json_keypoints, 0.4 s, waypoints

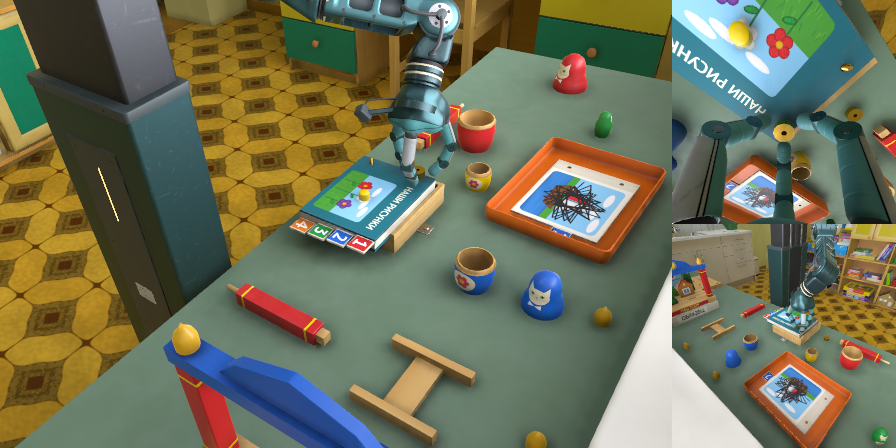R 212 -312 75, 0 1 -100, 97 23 0, 36, tips 0 -26 152, 23 13 153, -23 13 153. Base. Camera -541 -765 670, 59 51 -63, 61 -79 -7
{"arm": {"points": [211.9, -312.9, 195.4, 184.8, -318.0, 75.3, 239.3, -305.2, 75.5], "thumb": [0.0, -26.2, 152.2], "index": [22.8, 13.2, 152.6], "middle": [-22.8, 13.1, 152.5]}, "base": [0.0, 0.0, 0.000]}

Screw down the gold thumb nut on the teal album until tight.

{"arm": {"points": [211.5, -312.8, 194.6, 200.2, -337.1, 74.4, 222.6, -286.3, 74.8], "thumb": [0.0, -25.8, 152.2], "index": [22.5, 13.4, 152.8], "middle": [-22.5, 12.8, 152.1]}}
